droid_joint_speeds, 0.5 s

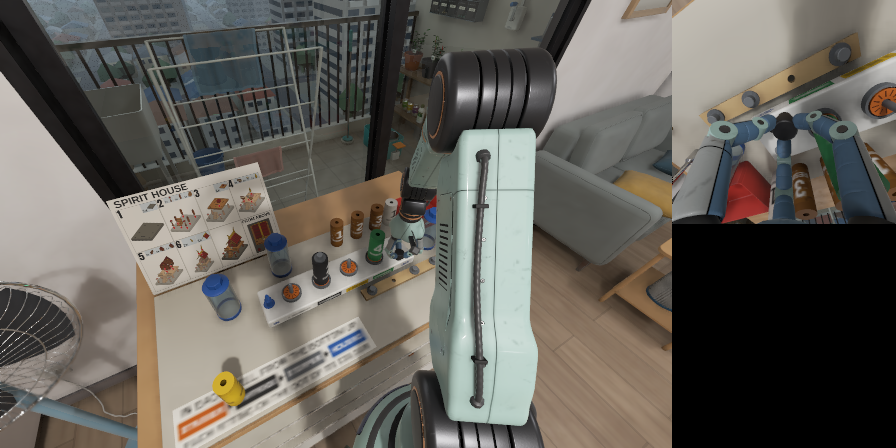R joints 42 30 113 7 33 -72, 329 -307 109, 0 0 -100, 92 40 0, 22, tips 0 -18 146, 18 10 146, -16 10 145. Torso joints 305. Base. Camera 35 160 749, 56 -43 -71, -61 -79 0

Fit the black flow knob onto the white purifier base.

[0.05, 0.14, -0.25, -0.01, 0.12, -0.34, 0.95, 0.000, 0.000, 0.000, 0.000, 0.000, 0.000, 0.000, 0.000, 0.000, 0.000, 0.000, 0.000, 0.000]
